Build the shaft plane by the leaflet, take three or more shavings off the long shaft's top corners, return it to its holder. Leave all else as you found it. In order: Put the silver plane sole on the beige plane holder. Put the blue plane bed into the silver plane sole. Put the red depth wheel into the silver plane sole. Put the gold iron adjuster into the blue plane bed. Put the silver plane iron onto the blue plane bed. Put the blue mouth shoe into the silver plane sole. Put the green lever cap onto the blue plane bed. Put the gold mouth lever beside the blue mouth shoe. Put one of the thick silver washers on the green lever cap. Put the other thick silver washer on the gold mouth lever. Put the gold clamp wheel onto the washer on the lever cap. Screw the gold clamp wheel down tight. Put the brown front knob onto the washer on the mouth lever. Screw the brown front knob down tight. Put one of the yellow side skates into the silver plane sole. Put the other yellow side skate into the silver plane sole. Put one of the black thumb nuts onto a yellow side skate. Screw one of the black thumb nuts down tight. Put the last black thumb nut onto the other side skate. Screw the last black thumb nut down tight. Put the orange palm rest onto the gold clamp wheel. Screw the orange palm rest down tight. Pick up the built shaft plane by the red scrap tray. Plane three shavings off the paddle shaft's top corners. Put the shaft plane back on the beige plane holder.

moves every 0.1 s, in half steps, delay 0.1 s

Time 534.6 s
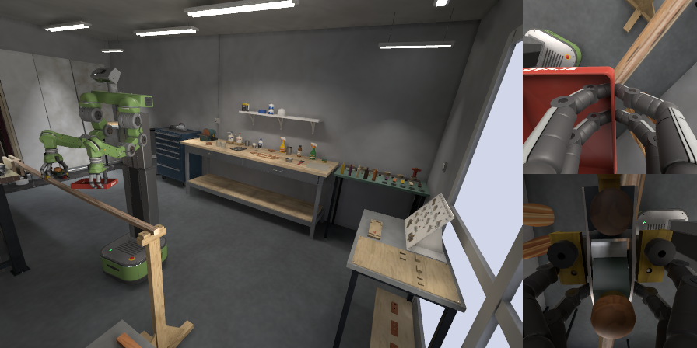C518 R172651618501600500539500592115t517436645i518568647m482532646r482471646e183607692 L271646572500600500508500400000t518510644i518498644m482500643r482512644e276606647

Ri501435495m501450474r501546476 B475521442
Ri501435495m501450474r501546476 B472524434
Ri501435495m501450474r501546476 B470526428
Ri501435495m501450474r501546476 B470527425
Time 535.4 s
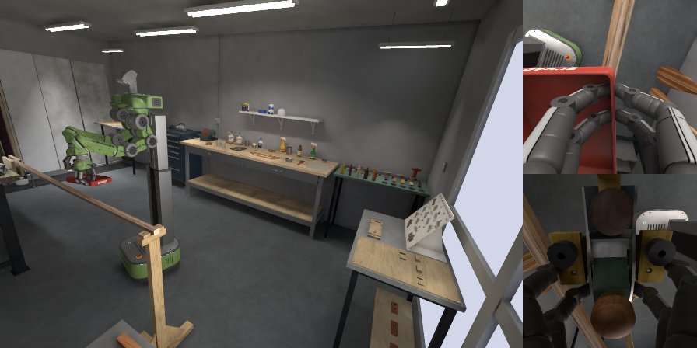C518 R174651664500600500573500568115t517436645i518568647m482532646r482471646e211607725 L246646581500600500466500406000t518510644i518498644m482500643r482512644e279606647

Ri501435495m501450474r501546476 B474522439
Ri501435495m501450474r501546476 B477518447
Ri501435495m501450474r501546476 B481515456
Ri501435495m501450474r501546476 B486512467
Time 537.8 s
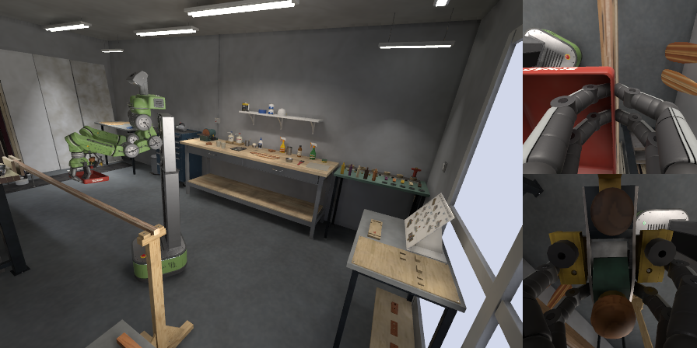C518 R182652687500600500587500550115t518436645i518568647m482532646r482471646e236608740 L233646590500600500446500416000t518510644i518498644m482500643r482512644e281606647

Lm500535469
Lt500476485i500538467m500534469
Li500538466r500461472
hold
Lm500535470
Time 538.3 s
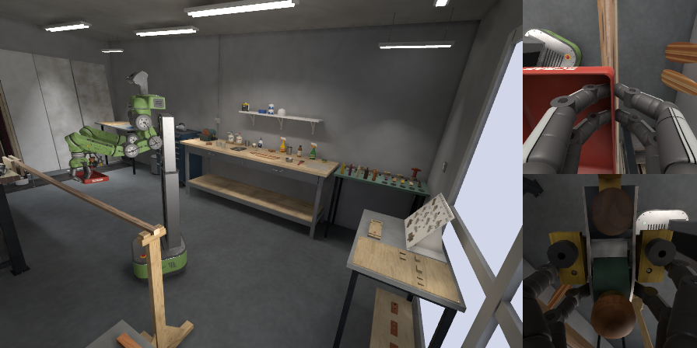C518 R182652687500600500587500550115t518436645i518568647m482532646r482471646e236607740 L233646590500600500446500416000t518510644i518498644m482500643r482512644e281606647

Lt500477485i500537466r500462472
Lt500476485i500538467r500461473
hold
hold
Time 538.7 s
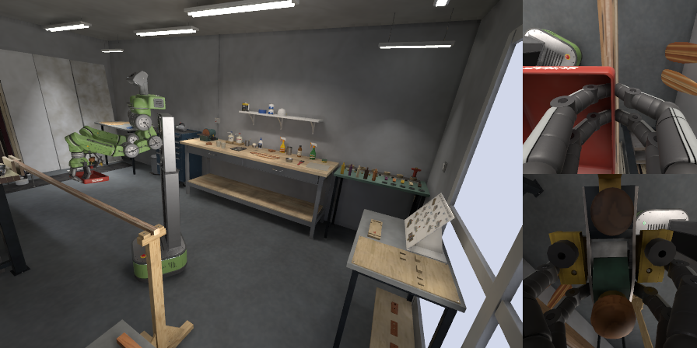C518 R182652687500600500587500550115t518436645i518568647m482532646r482471646e236607740 L233646590500600500446500416000t518510643i518498643m482500643r482512644e281606647

hold
hold
hold
hold
hold
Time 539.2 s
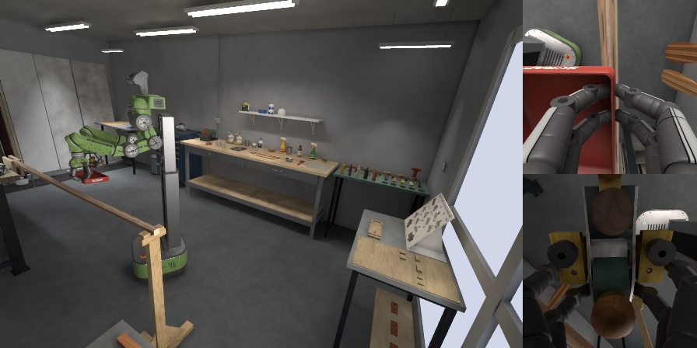C518 R182652687500600500587500550115t518436645i518568647m482532646r482471646e236607740 L233646590500600500446500416000t518510643i518498643m482500643r482512644e281606647

hold
hold
hold
hold
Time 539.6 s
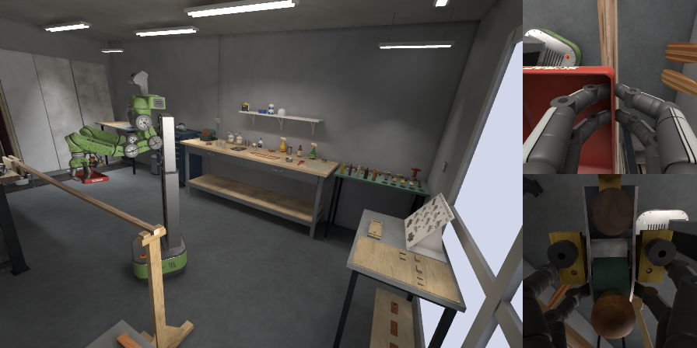C518 R182652687500600500587500550115t518436645i518568647m482532646r482471646e236607740 L233646590500600500446500416000t518510643i518498643m482500643r482512644e281606647

hold
hold
hold
hold
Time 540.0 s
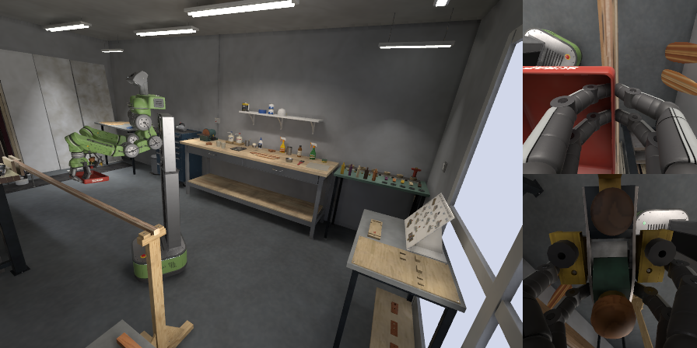C518 R182652687500600500587500550115t518436645i518568647m482532646r482471646e236607740 L233646590500600500446500416000t518510643i518498643m482500643r482512644e281606647

hold
hold
R518488483500494500500 L510498480
R533486463500486500500e495506482 L517500454e493496483
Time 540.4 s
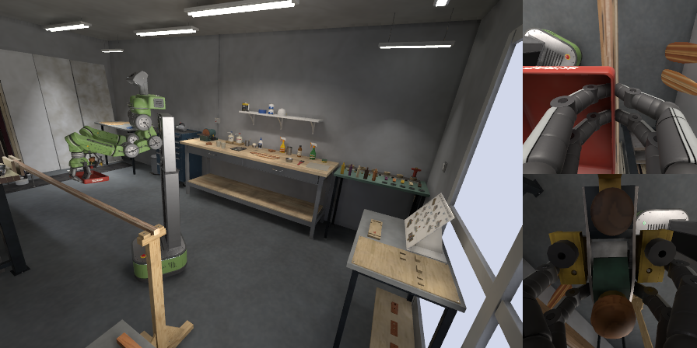C518 R183652687500600500587500550115t518436645i518568647m482532646r482471646e236607740 L234646589500600500445500416000t518510643i518498643m482500643r482512644e281606647

R545486444500482500500 L525502431
R550486435500480500500 L530504416
R556486429500476500500 L531502409
R557486428500476500500 L531502409499498501500
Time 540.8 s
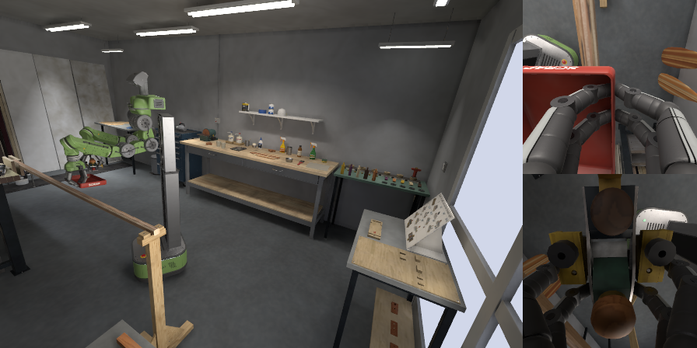C518 R192652674500600500579500562115t518436645i518568647m482532646r482471646e236609735 L238647573500600501446501416000t518510643i518498643m482500643r482512644e279604638

R557484430499476499500 L531502412
R556484432499476499500 L529502413
R556484432499476499500 L529502413
R556484432499476499500 L531500412
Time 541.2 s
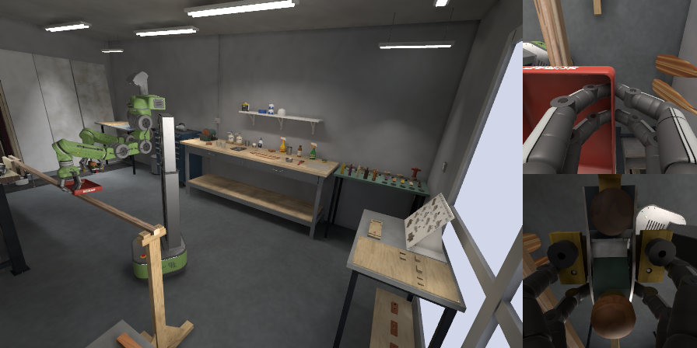C518 R204651657501600501566499575115t518436645i518568647m482532646r482471646e235608727 L244649553500600501446500416000t518510643i518498643m482500643r482512644e277602623

R555486433499476499500 L529500413
R551486438499478499500 L528500418499498501500
R541484448497482500500 L522500434
R531484463497486500500 L516498455
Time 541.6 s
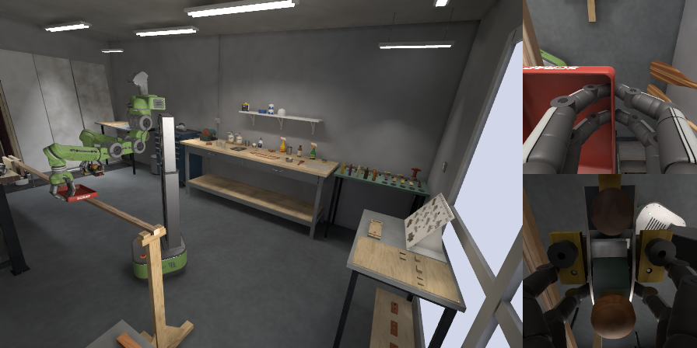C518 R216651642502600501552498586115t518436645i518568647m482532646r482471646e236606716 L250650533499600501447501415000t518510643i518498643m482500643r482512644e276597608

R516486485 L510496480
hold
hold
hold
